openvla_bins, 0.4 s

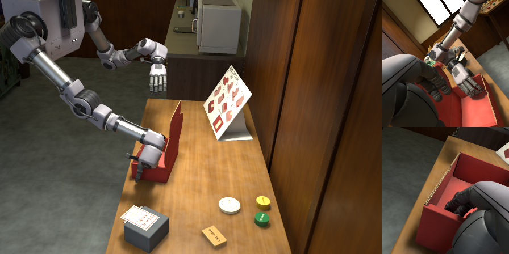R -219 198 1580, -36 75 56, 18 -53 83, 70, tips 14 4 124, 24 89 125, 5 89 125, -15 89 121, -37 88 109. L -176 -168 1752, -3 99 16, -6 -16 98, 52, tips 15 -13 124, 24 -81 125, 5 -80 126, -14 -81 121, -35 -81 109. Base. Camera 1763, 5 -87 -49

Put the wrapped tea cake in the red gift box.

127 108 118 137 130 121 186 128 128 128 128 128 128 128 128 128 128 128 128 128 128 128 128 128 128 128 128 128 139 128 128 128 128 128 128 128 128 128 128 128 128 128 128 128 128 128 128
